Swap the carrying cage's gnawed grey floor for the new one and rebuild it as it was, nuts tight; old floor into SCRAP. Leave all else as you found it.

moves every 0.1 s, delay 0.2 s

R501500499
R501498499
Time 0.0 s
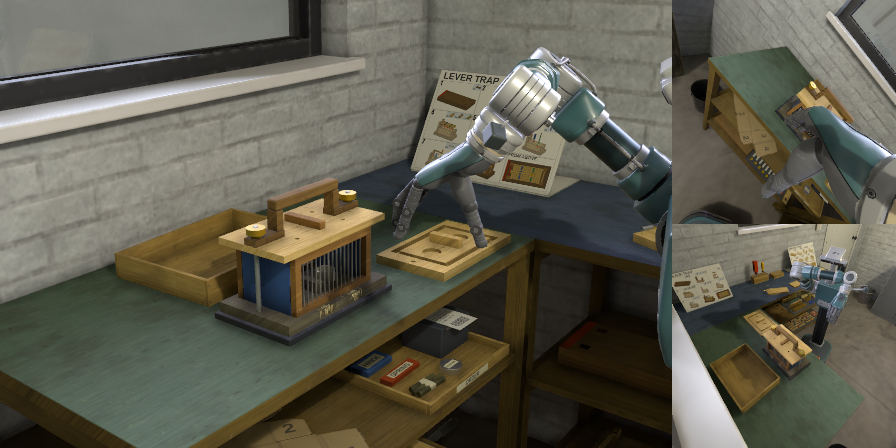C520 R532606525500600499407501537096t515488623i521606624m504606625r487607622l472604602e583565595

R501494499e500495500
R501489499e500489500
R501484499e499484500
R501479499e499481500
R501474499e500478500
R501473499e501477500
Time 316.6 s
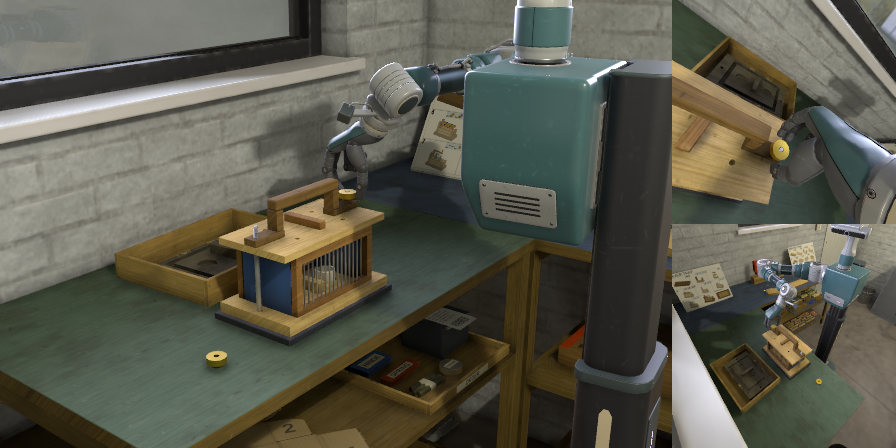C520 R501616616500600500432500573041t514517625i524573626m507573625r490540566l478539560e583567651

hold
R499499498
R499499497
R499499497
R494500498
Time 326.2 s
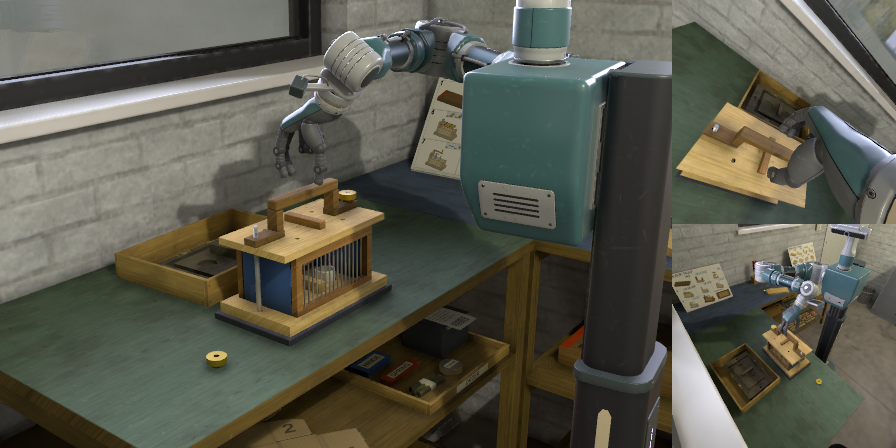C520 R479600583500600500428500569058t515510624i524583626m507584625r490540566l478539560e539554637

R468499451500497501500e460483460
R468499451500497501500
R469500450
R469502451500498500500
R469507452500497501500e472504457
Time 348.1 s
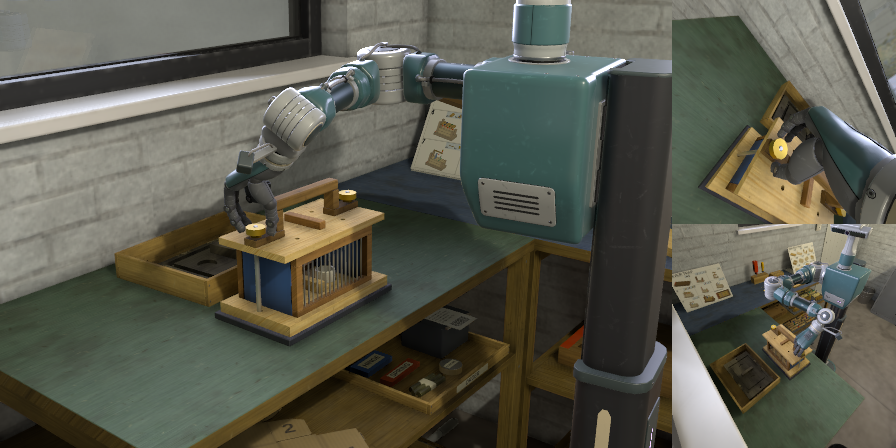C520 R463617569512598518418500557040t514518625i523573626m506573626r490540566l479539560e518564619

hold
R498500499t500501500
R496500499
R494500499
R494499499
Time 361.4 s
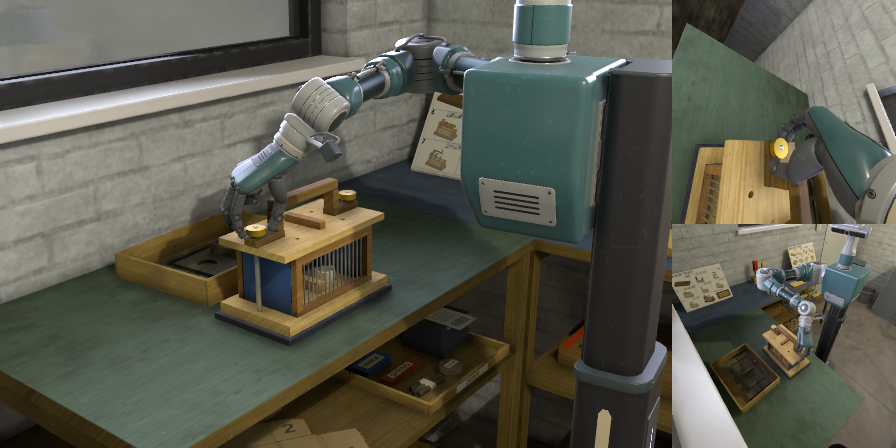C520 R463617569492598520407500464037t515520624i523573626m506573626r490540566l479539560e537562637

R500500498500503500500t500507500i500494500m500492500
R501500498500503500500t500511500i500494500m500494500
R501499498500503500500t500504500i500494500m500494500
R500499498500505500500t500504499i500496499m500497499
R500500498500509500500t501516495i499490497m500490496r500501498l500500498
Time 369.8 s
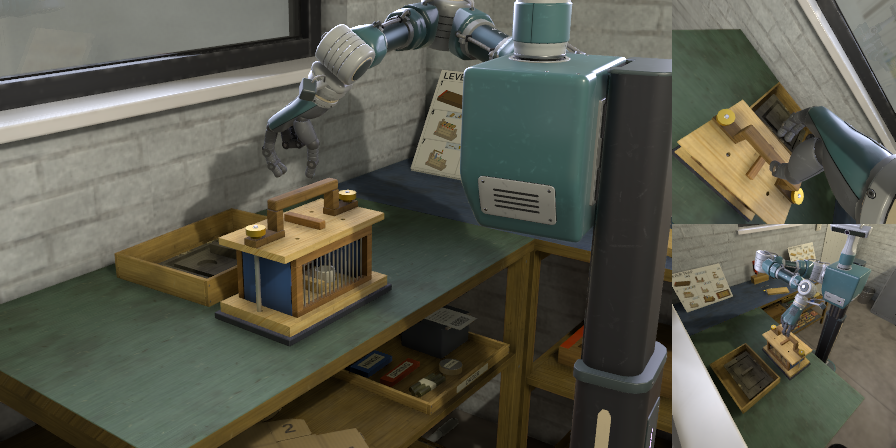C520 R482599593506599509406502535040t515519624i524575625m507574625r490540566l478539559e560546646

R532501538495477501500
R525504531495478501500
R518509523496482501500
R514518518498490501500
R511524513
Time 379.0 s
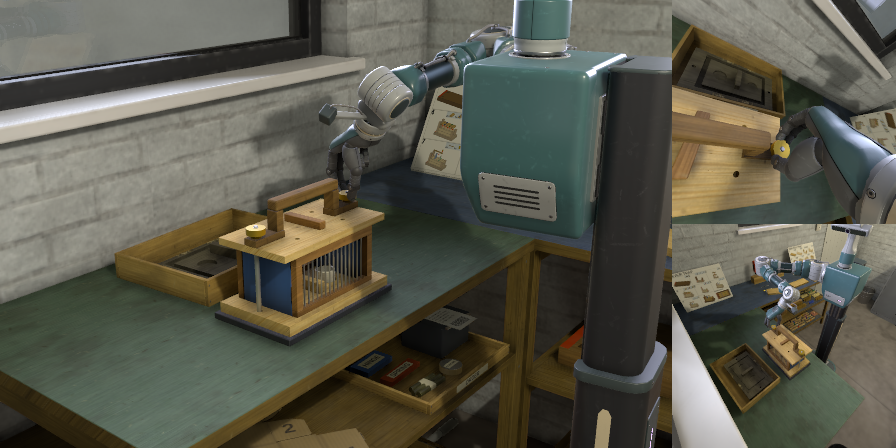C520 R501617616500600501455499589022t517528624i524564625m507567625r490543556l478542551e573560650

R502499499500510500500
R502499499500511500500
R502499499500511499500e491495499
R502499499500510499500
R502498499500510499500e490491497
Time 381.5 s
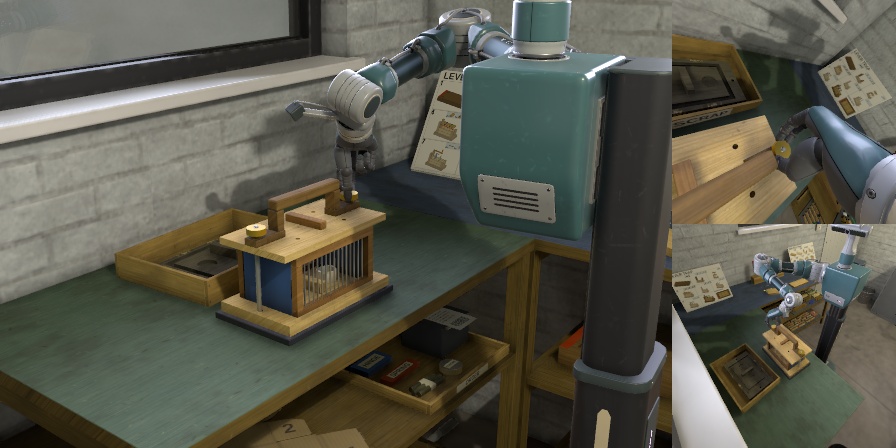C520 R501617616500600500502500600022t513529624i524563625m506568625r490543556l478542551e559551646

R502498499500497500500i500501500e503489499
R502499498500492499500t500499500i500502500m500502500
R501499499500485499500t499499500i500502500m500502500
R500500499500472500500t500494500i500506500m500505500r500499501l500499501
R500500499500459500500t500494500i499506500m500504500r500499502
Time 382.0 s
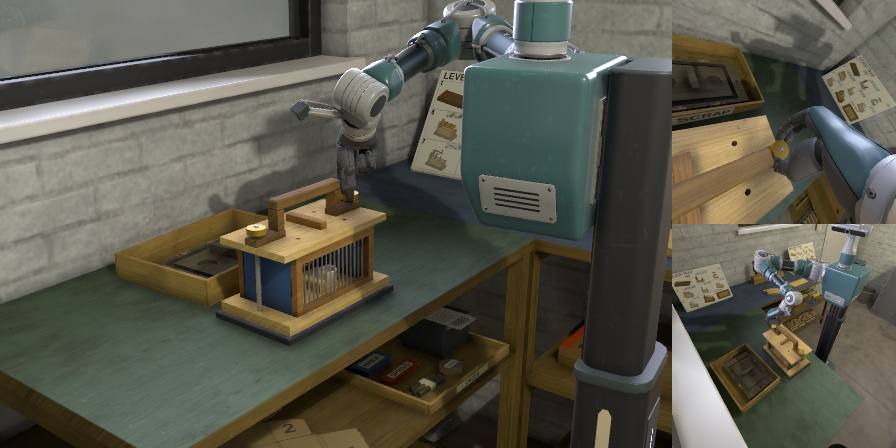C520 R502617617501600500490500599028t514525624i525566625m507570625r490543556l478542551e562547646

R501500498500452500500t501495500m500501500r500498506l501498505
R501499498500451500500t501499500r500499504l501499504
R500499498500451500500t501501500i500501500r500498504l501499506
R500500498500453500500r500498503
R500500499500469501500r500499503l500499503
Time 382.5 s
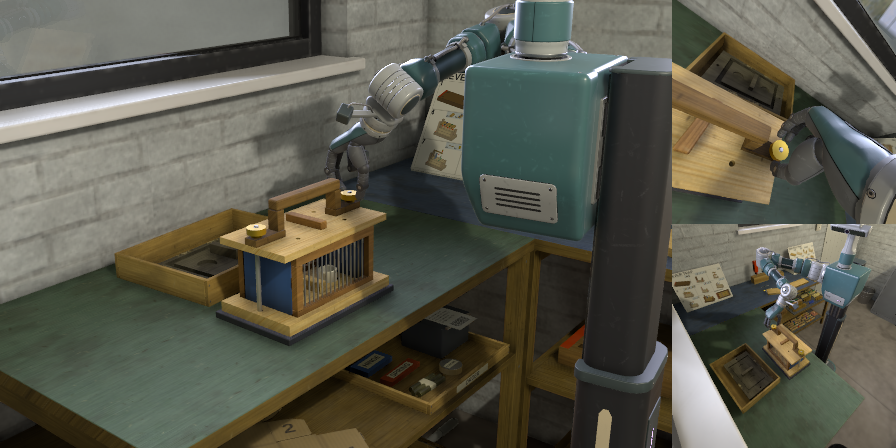C520 R502617617501600500422501563038t514520624i524572625m507573625r490541561l479540556e586551650

R499499499m500501500r500500502
R499499498r500500502l500500501
Rr500501502
hold
hold
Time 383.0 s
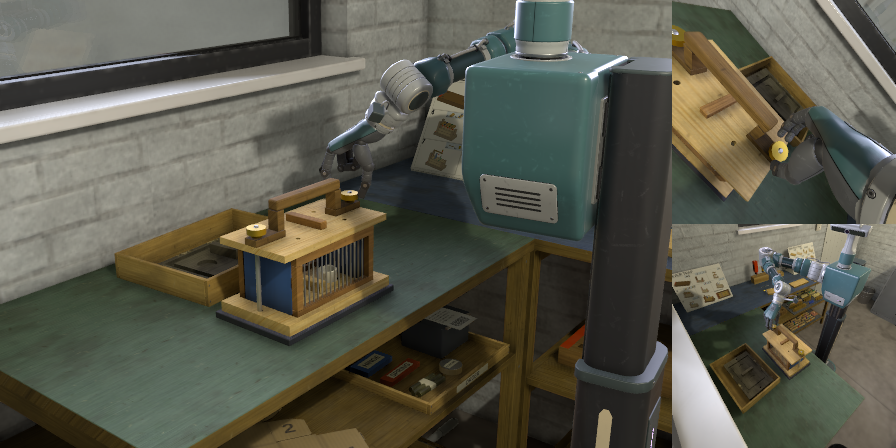C520 R502617617500600500408500540038t515520624i524573625m507573625r490539565l478539559e594553650

R501500498500501500500t500505500i500495500m500495500
R500500498500502500500t500511500i500490500m500489500
R500500498500503500500t501505500i499499500m500498500
R500499499500503500500t502514496i499497499m499497498r500500498l501500498
R499500499500505500500t503528490i498492497m499492495r500500497
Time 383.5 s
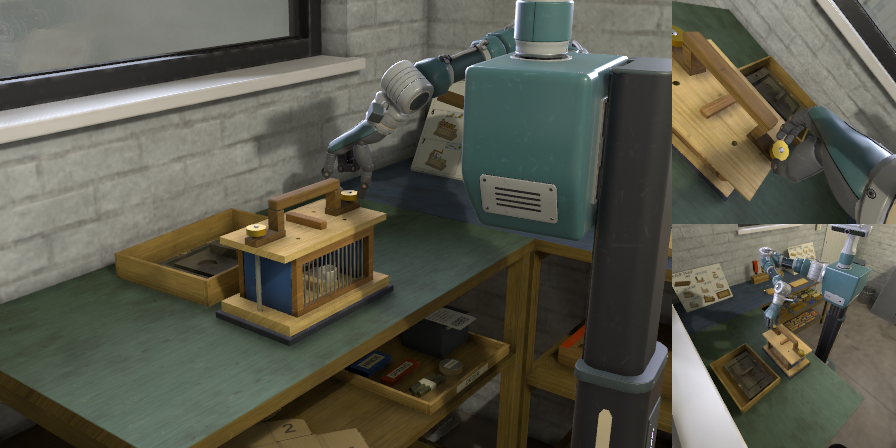C520 R502617616500600500409500542028t514524625i524566625m507567625r490540566l478539559e594553650

R499499499500508500500t504535486i498486495m499487494r500500497l501500497e494495500
R498499499501512500500t504533487r500500497
R498498500501515500500t505535486i498484495m500485495r500500497l500500498
R498498500500517500500r500500497l500500498
R499498501500517500500m500484494r500500497l500500498
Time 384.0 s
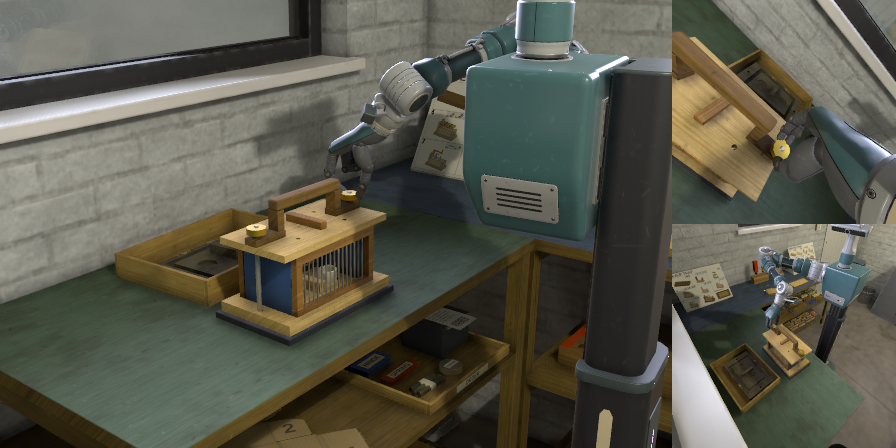C520 R502617616501600500417501556023t514528624i523565624m506567624r490540562l479539556e589551650

R500499501501517500500i499487496r500500497l500501498
R500499501501517501500
R500499501501518501500t508535485r500501498l500501498
R500499501500517500500e482495498
R501499501500514500500
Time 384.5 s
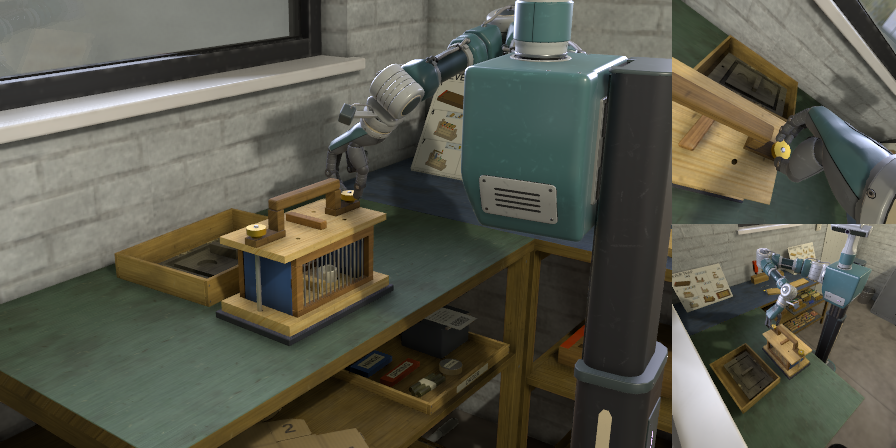C520 R502617616500600500436500577022t510528623i524562624m507567624r490540558l479540553e580551650

R501499501500510500500t512535485i497490496m498482492r499501499l500501499
R501500499500496500500
Rt514534485r499501499
hold
hold
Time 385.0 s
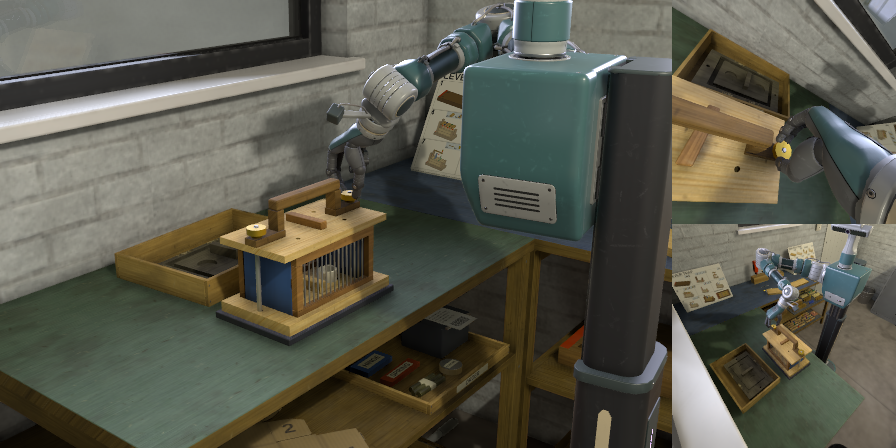C520 R502617616500600499440501580022t511529623i523563624m507568625r490542556l478542551e578550650

Rt512533486i498488496m498480492r500502499
R501500501t506517495i499494498m499490496r500501500
R501500503t499500500i500500499m500499500r500499500
R502500504t499499500i500501500m500501500r500499500
Rt500499500i500502500m500502500
R501500502t499500499i500502500m500503500
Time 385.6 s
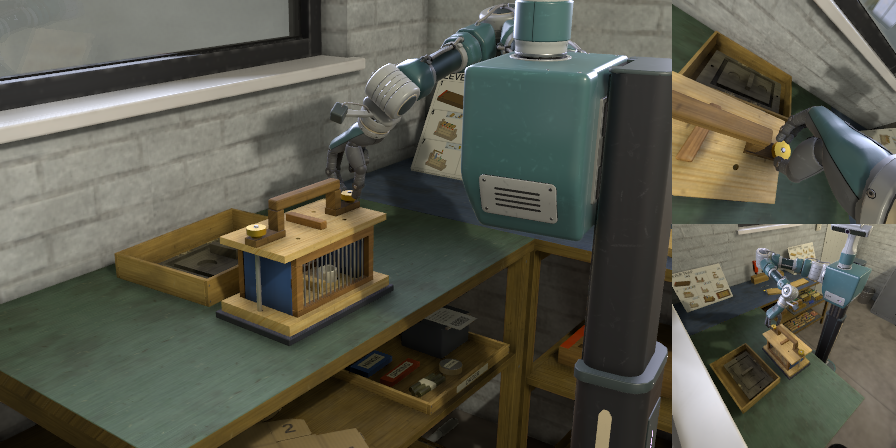C520 R502617616500600499440501580026t512526624i524564624m507569625r490542556l478542551e578550650

R500499500t499500499i500502500m500503500
R500498499t501493500i500510501m500508500r500498502l501498502
R500496498t502489500i500513501m500510500r500499506l501497503
R500492498t503489501m499507501r500499505l500498505
R500485497t502495500m499502500r500500504
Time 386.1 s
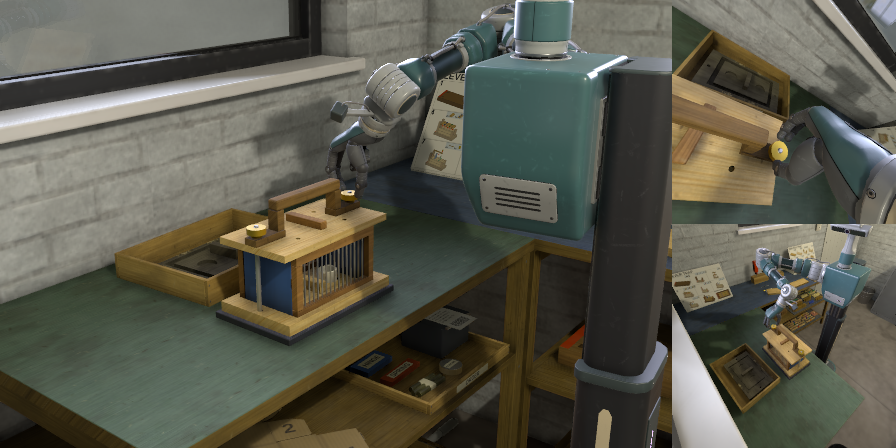C520 R502616617500600499441501581038t512520624i524572625m507576625r490540557l478540552e579550650

R501475496t501500500l501500503
R502464495m500499500r500500502l501500502
R508458490r500500502
R517457482r500500502l500500502e511479496
R525465476t500500501r500500502e511480495
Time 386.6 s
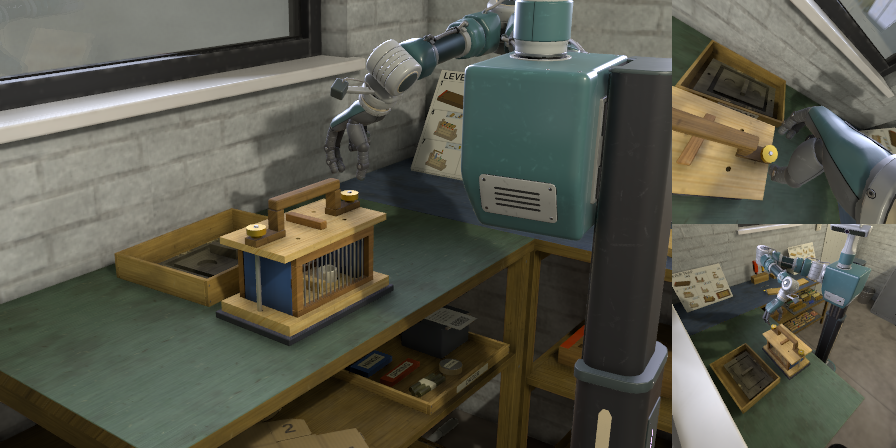C520 R503602615500600499441500580051t515514624i524579625m506580625r490540564l479539558e581544649

R527478475r500500502
R519490482
hold
R501500497
hold
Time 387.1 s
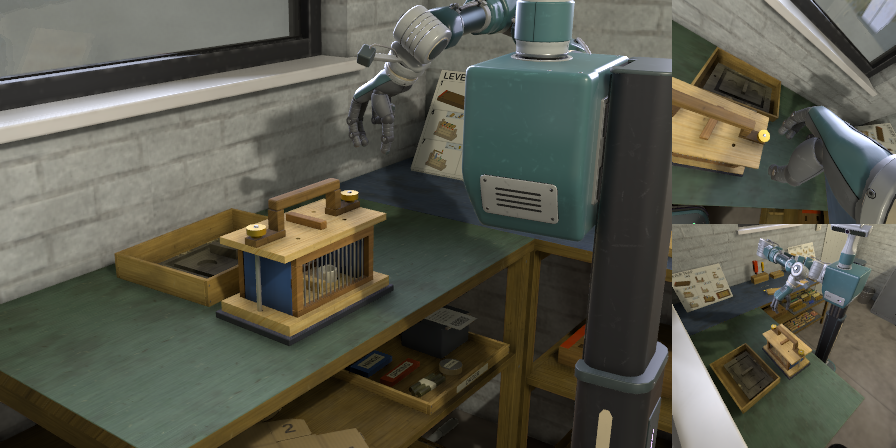C520 R513592607500600500441500580051t515514625i524579625m507579625r490540566l478539559e584538647

hold
hold
hold
R500499498
hold
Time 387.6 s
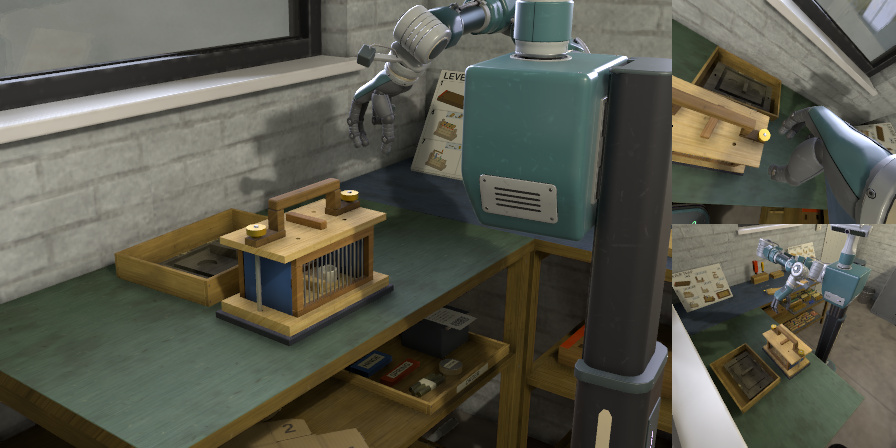C520 R513592606500600500441500580050t515514625i524579625m507579625r490540566l478539559e583538647

hold
hold
hold
hold
hold
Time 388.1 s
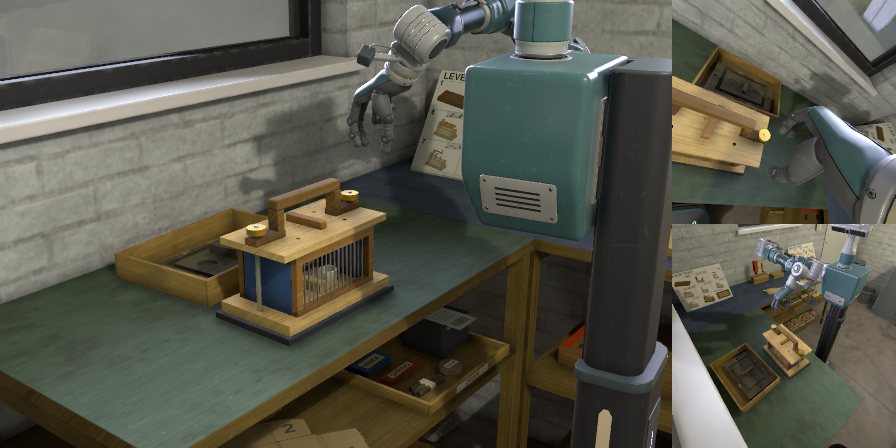C520 R513592606500600500441500580050t515514625i524579625m507579625r490540566l478539559e583538647

done
